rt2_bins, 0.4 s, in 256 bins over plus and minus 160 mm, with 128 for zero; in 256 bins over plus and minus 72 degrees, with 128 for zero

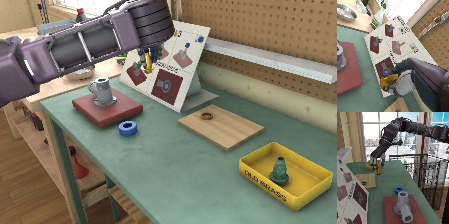R 568 -164 192, 0 -1 -100, 98 20 0, 22, tips 12 24 104, 19 58 105, 4 59 105, -10 54 102, -23 55 92. Base. Camera -213 -718 515, 75 47 -47, 50 -87 -7

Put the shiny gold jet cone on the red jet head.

0 111 213 134 128 128 146 234 128 128 128 128 128 128 128 128 128 128 128 128 128 128 128 128 128 128
